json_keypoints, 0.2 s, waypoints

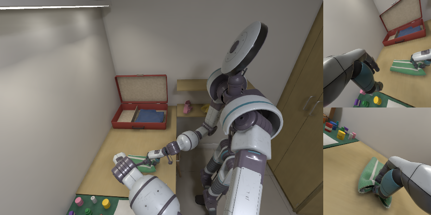R 524 13 27, 29 -2 -96, 95 -8 29, 4, tips 21 39 153, 28 64 155, 5 64 154. L 619 250 306, 11 -14 -98, -61 77 -18, 40, tips 21 -28 153, 30 -88 155, 6 -88 154. Base. Camera 333 739 1056, 9 -82 -56, -100 -7 -6
{"right": {"points": [488.8, 16.1, 142.2, 512.2, 14.4, 23.9, 535.2, 12.5, 31.0], "thumb": [20.8, 39.2, 153.2], "index": [28.0, 63.6, 155.0], "middle": [5.4, 63.8, 154.2]}, "left": {"points": [605.8, 266.5, 423.8, 600.6, 273.1, 300.4, 637.4, 227.1, 310.9], "thumb": [21.3, -27.9, 153.3], "index": [29.8, -87.9, 154.9], "middle": [5.8, -88.4, 154.4]}, "base": [0.0, 0.0, 0.000]}

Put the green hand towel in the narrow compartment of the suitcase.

{"right": {"points": [489.7, 15.7, 156.1, 515.5, 13.5, 38.5, 534.6, 11.9, 44.4], "thumb": [24.1, 69.0, 142.9], "index": [28.9, 42.7, 145.6], "middle": [6.3, 55.2, 149.7]}, "left": {"points": [606.6, 266.1, 423.9, 601.3, 272.8, 300.5, 638.2, 226.7, 311.0], "thumb": [21.2, -27.2, 153.0], "index": [29.8, -88.5, 154.8], "middle": [6.0, -88.5, 154.6]}, "base": [0.0, 0.3, -0.001]}
